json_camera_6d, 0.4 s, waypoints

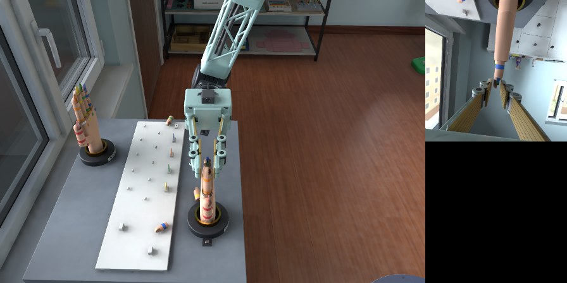R -11 52 731, 0 67 -74, 100 0 0, 26. Base. Camera 1544, 1 -74 -67
{"arm": {"position": [-0.011, 0.052, 0.731], "rotation": [-0.004, 0.740, 0.673, 1.000, 0.002, 0.004], "gripper": 0.026}, "base": [0.000, 0.000, 0.000]}

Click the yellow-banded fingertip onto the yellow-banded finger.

{"arm": {"position": [-0.019, 0.000, 0.747], "rotation": [-0.020, 0.649, 0.760, 0.999, -0.020, 0.043], "gripper": 0.026}, "base": [0.000, 0.000, 0.000]}
